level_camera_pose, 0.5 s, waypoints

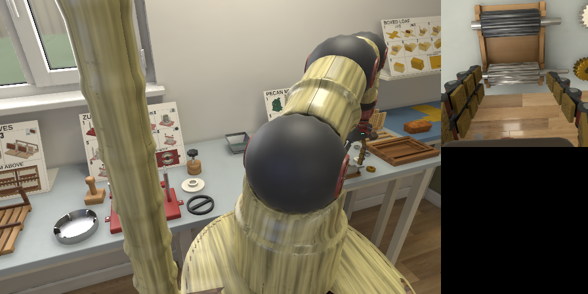R 519 629 971, 1 100 0, 96 -1 29, 86. Base. Camera 690, -2 48 88, 100 4 0
R630657493501600500596499529086 B500500500

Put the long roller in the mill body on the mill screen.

R630659493501600500596499529063
